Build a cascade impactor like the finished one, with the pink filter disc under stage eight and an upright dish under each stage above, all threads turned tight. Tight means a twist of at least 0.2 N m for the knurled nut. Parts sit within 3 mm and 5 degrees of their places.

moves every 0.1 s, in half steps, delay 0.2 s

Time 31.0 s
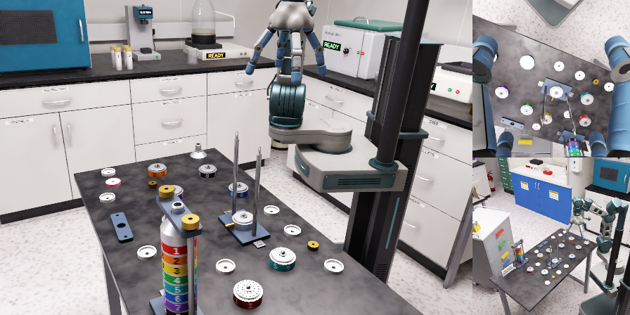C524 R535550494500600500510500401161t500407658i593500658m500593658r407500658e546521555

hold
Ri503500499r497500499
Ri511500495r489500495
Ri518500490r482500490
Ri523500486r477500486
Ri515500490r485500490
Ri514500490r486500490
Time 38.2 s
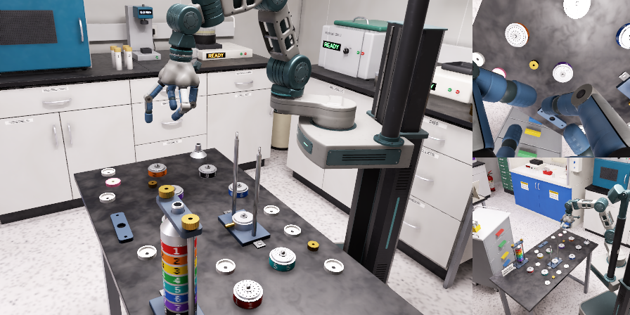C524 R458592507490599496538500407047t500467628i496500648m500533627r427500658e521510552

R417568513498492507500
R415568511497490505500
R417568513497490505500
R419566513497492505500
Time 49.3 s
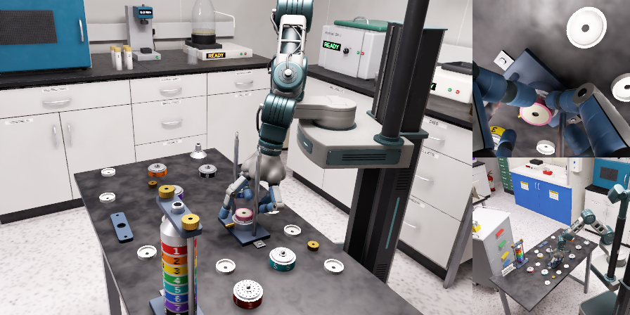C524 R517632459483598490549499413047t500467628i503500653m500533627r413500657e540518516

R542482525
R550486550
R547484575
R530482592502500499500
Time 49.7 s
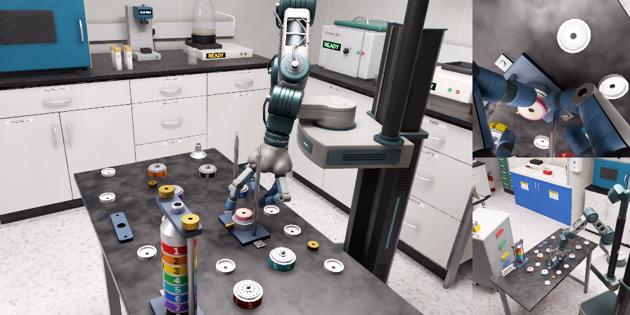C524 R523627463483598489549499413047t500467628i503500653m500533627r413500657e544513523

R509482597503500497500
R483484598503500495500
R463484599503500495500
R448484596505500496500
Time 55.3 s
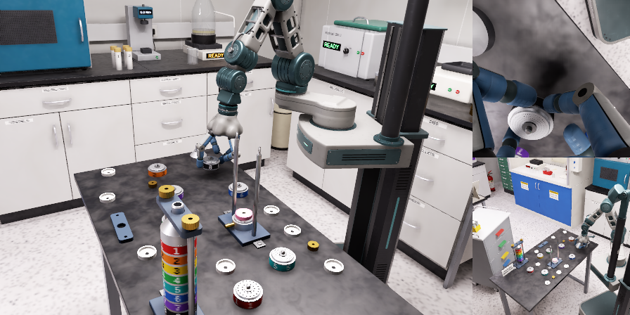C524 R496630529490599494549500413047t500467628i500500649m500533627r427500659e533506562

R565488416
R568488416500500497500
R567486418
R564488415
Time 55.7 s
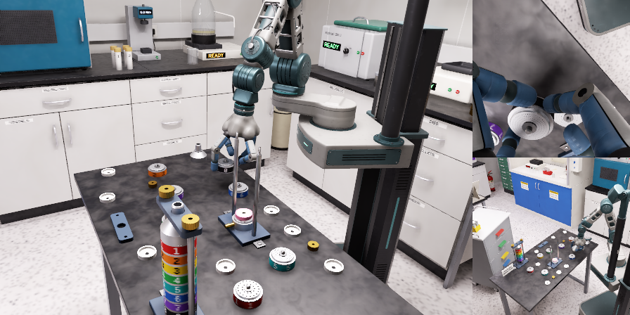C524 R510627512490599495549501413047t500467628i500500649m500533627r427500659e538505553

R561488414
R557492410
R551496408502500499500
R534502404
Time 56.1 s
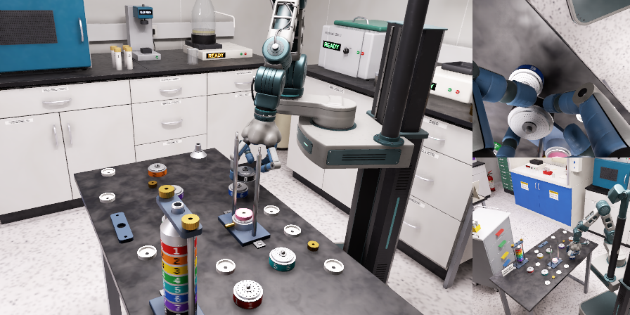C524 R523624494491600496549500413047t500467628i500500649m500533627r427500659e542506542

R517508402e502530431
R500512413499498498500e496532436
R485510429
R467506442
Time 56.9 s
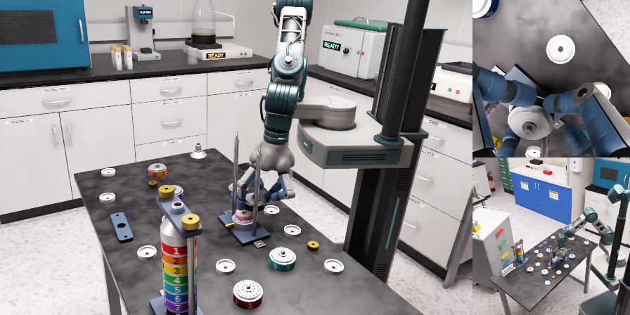C524 R522627462493600497550501413047t500467628i500500649m500533627r427500659e538516518

hold
R500498500
hold
hold
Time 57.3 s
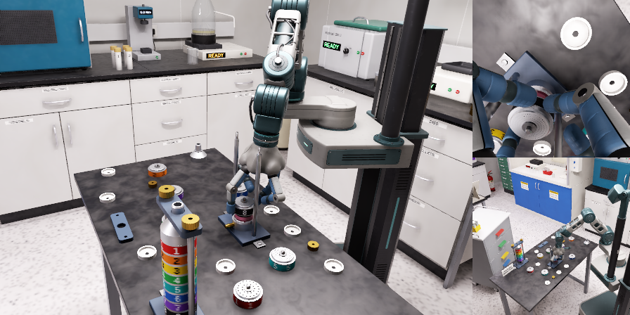C524 R518627460493600496550500413047t500467628i500500649m500533627r427500659e537517517

hold
R498508501
R498514501
R500516500
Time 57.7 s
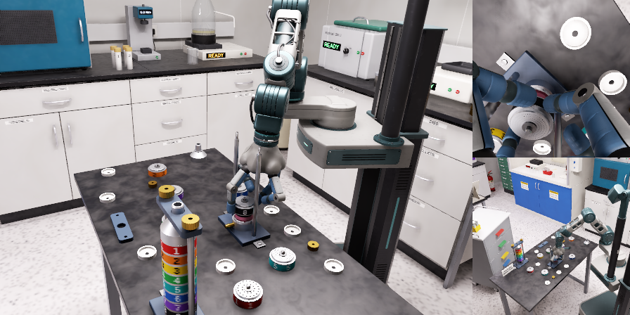C524 R519627460492600496550500413047t500467628i500500649m500533627r427500659e537517517

R500516500
R501516502
R500512500
R500510500
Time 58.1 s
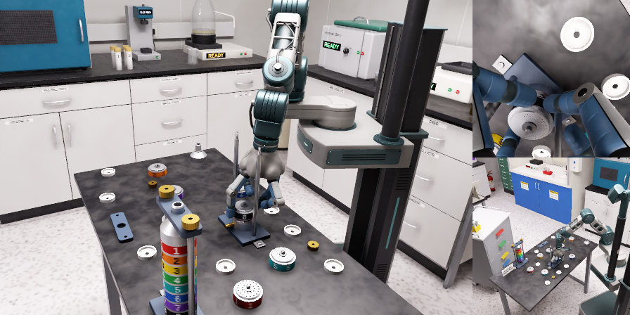C524 R518631460492600496550501413047t500467628i500500649m500533627r427500659e537518515

R500508500
R500506500
R500504500
hold
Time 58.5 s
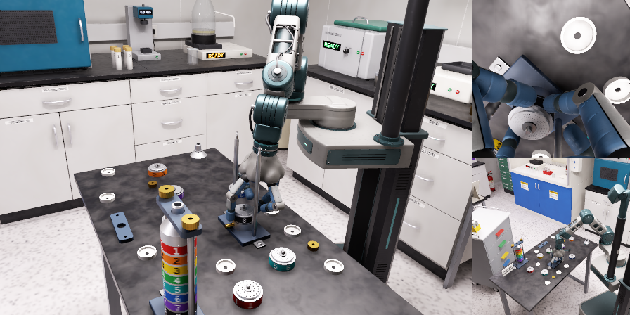C524 R518633460492600496550500413047t500467628i500500649m500533627r427500659e536519514

hold
hold
Ri509500506r497500501
Ri512500507r498500501
Ri513500507
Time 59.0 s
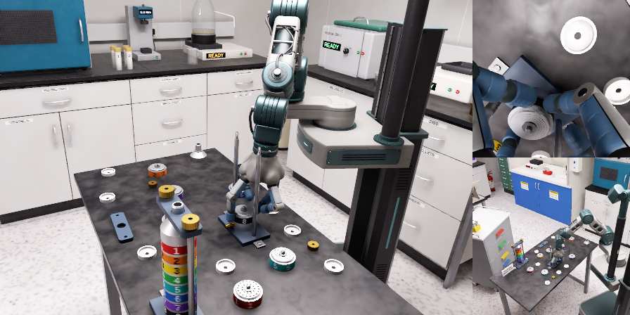C524 R518633460492600496550500413047t500467628i501500650m500533627r427500659e536519514

Ri507500504r495500500
Ri501500502r493500499
Rr492500499
Ri498500501r492500498
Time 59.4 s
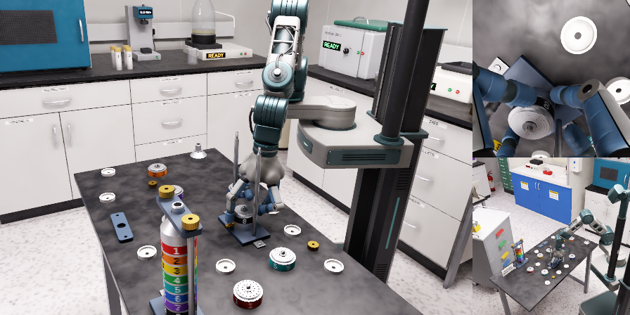C524 R518633460492600496550500413047t500467628i512500657m500533627r422500659e536519514

Rr493500499
Ri499500500
hold
hold
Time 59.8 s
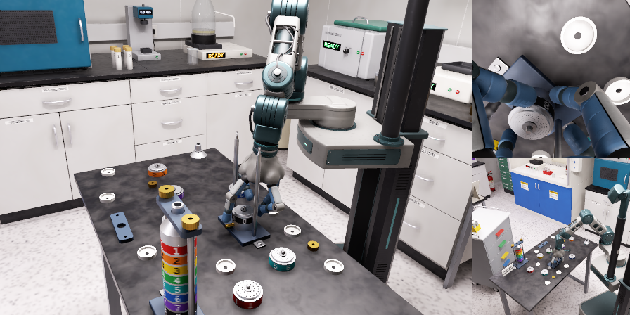C524 R518633460492600496550500413047t500467628i510500658m500533627r413500658e536519514

R501484502
R504466502
R513456510
R524458516
R540470529
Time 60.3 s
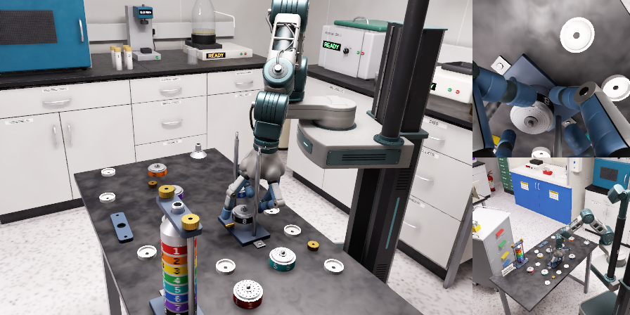C524 R519628460492600496550500413047t500467628i510500657m500533627r413500658e538516517

R550484544498502501500
R541492565497502505500
R524494579496500508500
R505498577496500508500
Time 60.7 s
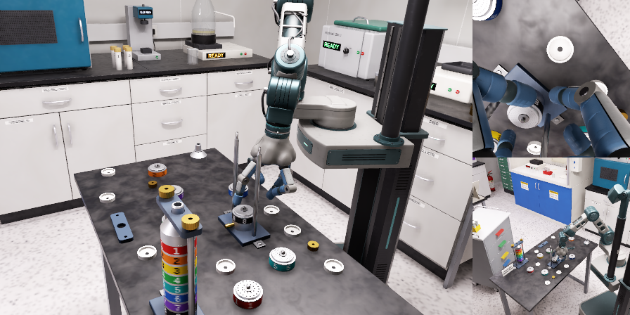C524 R528623467491599495549500413047t500467628i510500657m500533627r413500658e543510527

R486500567496500508500
R457498552497500505500
R428498539
R407498529501500502500
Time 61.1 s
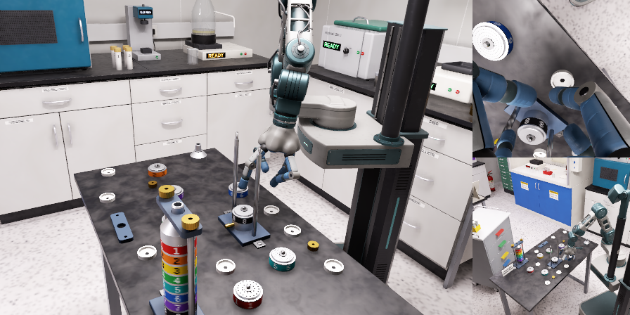C524 R527622483485598491549500413047t500467628i510500657m500533627r413500658e544506539

R396498522
R393498519
R392498518
R392498518
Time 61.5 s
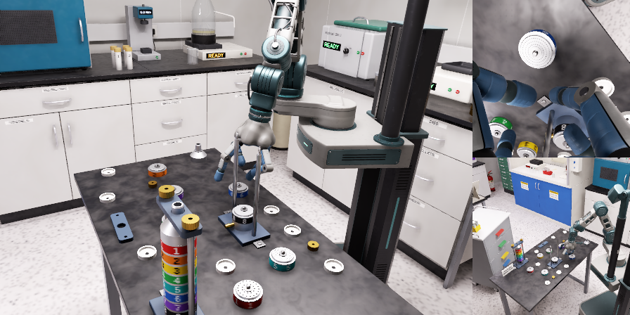C524 R507622489484598491549500413047t500467628i510500657m500533627r413500658e536508542

R394498516
R394498516e454524507
R394498516
R392498518
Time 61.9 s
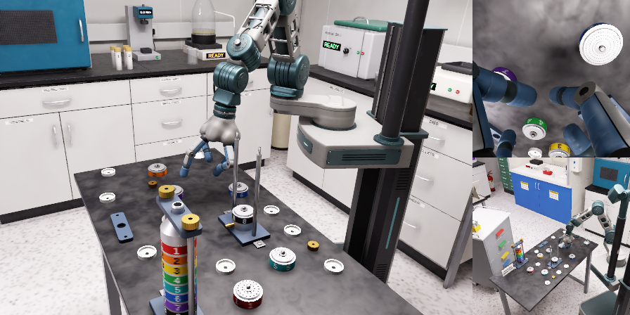C524 R484622492484598492549500413047t500467628i510500657m500533627r413500658e526512542

R394498514498500501500
R394498508
R392498505
R392500499
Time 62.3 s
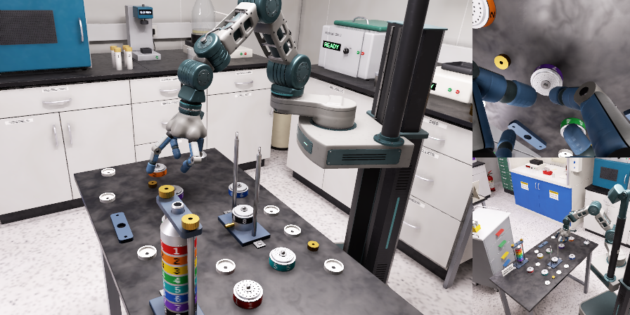C524 R461621496484598491549500413047t500467628i510500657m500533627r413500658e514518542

R394502495
R399502488
R408502481
R428502477
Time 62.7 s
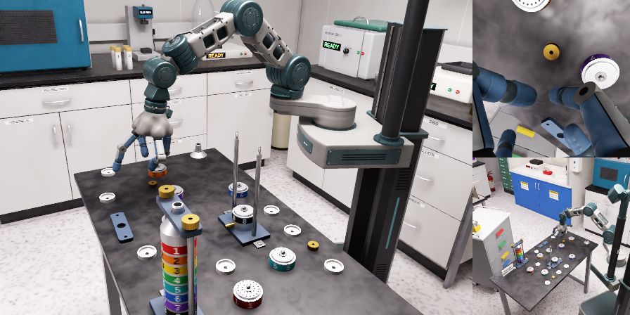C524 R438621496485598491549500413047t500467628i510500657m500533627r413500658e501529537

R452502480
R475500489
R492500496
hold
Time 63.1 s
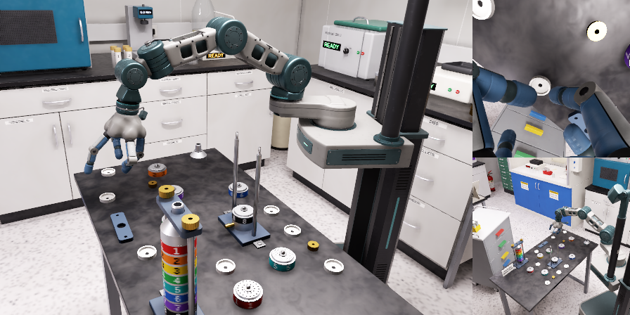C524 R424622492485598491549500413047t500467628i510500657m500533627r413500658e494538532

hold
Ri491500495r503500500
hold
Ri492500495r503500500
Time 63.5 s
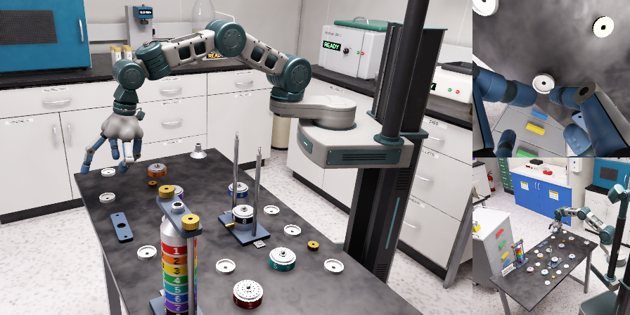C524 R424622491484598491549500413047t500467628i510500657m500533627r413500658e495538532

Ri495500496r504500500
Ri497500496r504500500
Ri497500496r504500500
Ri497500496r504500500
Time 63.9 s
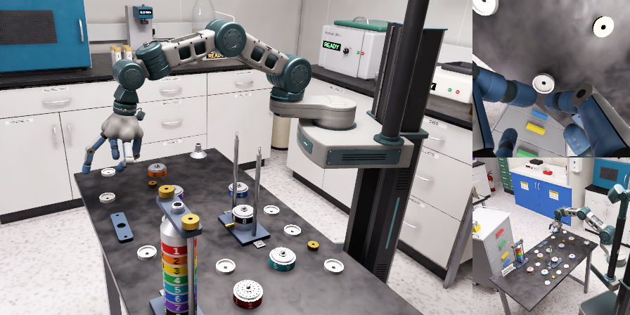C524 R424622491484598491549500413047t500467628i500500652m500533627r417500658e495538532

Rr504500500
Rr504500500
Ri499500499r504500500
Rr504500499
Rr504500499
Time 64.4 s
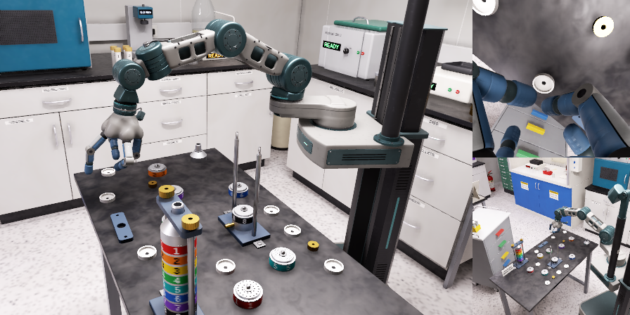C524 R424622491484598491549500413047t500467628i497500647m500533627r425500658e495538532

R500504500r502500500
R499524498r501500500
R499546498
R499562498
R499566498
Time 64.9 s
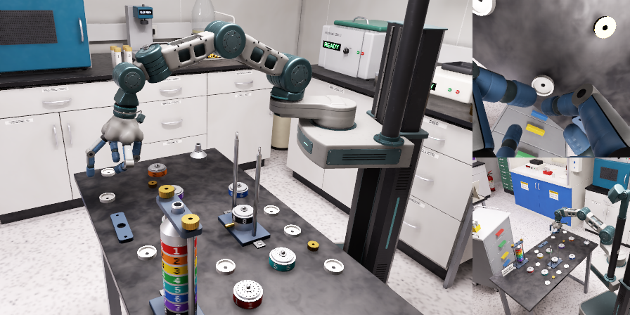C524 R424627491484598491549500413047t500467628i496500647m500533627r427500658e494540531

R499560498
R500548500
R501534502
R500522500
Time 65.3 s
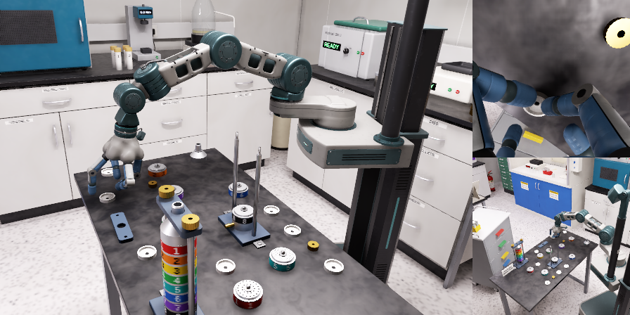C524 R424639491484598491549500413047t500467628i496500647m500533627r428500658e491547530

R500512500
hold
hold
Rr508500501
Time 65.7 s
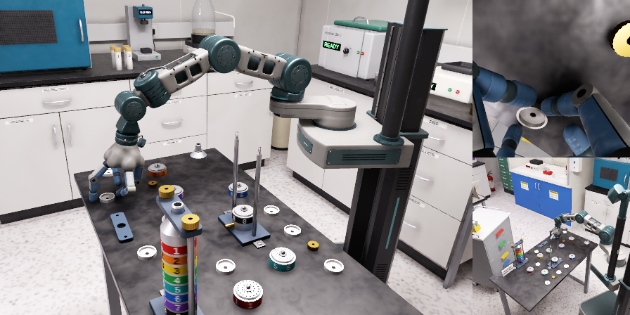C524 R424643491484598491549500413047t500467628i496500647m500533627r428500658e491548529

hold
Rr508500501
Rr508500500
Rr508500500
Rr508500500
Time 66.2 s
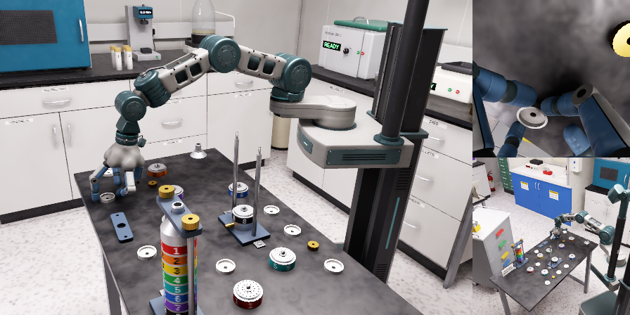C524 R424643491484598491549500413047t500467628i496500647m500533627r436500658e491548529

Rr507500500
Rr507500500
Rr507500500
Ri498500499
Ri497500499
Ri496500498
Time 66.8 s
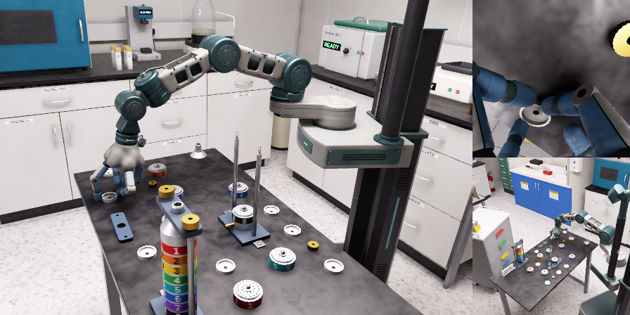C524 R424642491484598491549500413047t500467628i497500647m500533627r442500659e491548529

hold
R500498500
R500496500
R500492500
R500486500
R503474500
R508462501
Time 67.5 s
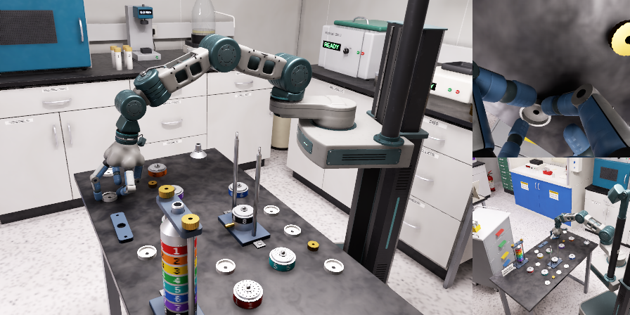C524 R424641491484598491549500413047t500467628i497500648m500533627r442500659e491547530

R530452501
R555452501e535444520
R579460501
R596474503
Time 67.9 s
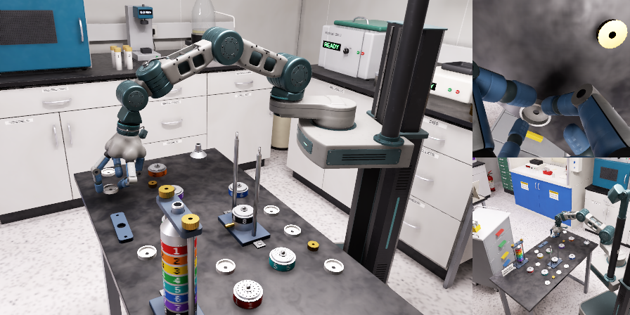C524 R428633491483598491549500413047t500467628i497500648m500533627r442500659e496538532

R605484501
R608486501
R608486501
R608488501
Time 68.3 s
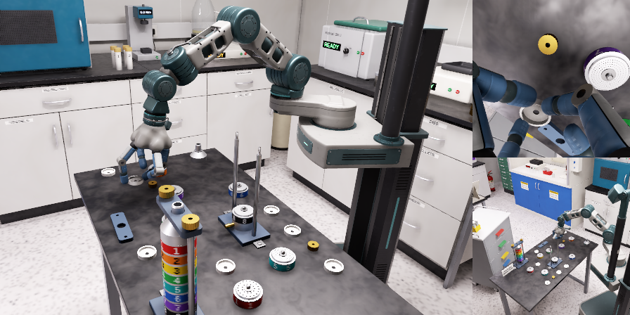C524 R448628491483598491549500413047t500467628i497500648m500533627r442500659e509524537

R608490501
R608490498
R608490498
R607490496
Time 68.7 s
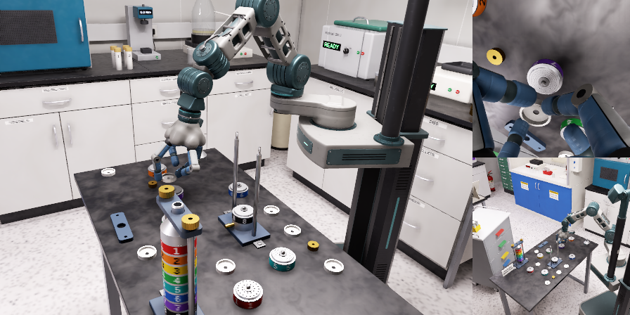C524 R471625491483598491549500413047t500467628i497500648m500533627r442500659e522515540

R608492495
R609494492
R607498491
R606498486
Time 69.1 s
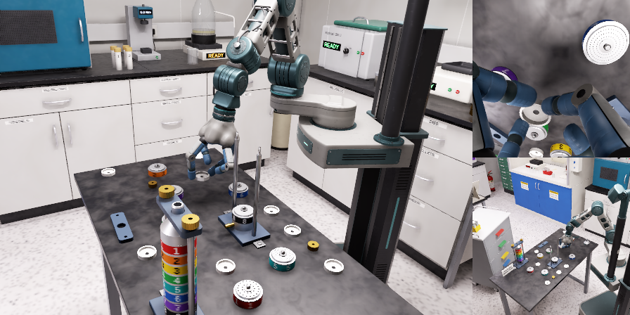C524 R495623490483598491549500413047t500467628i497500648m500533627r442500659e533509542

R604500478e539496493
R598500464
R576498444
R552496425
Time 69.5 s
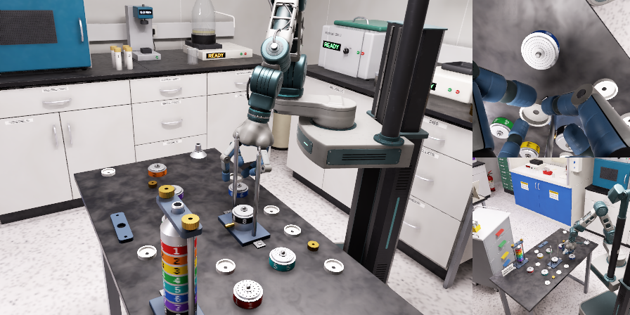C524 R517623487483598491549500413047t500467628i497500648m500533627r442500659e542507540

R520500421502498499500
R491500424
R469502432499500498500
R458504441
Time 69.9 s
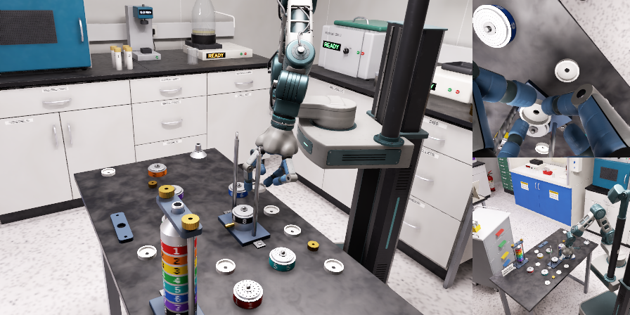C524 R526622471484598491550501413047t500467628i497500648m500533627r442500659e544510528

R463504456
R474502469
R487500485
hold
